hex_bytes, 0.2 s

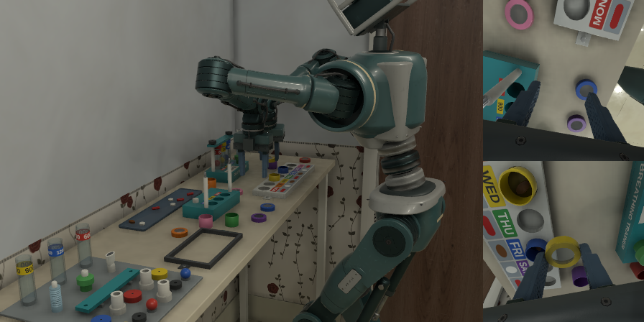R 91 479 1858, 6 97 25, -97 0 24, 43. L 30 455 1577, 0 100 0, 93 0 -37, 60. Base. Camera 557, 0 26 97, 100 1 0

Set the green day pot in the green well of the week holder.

A0870B7738437F290FB3556E80584F800800800743800800800
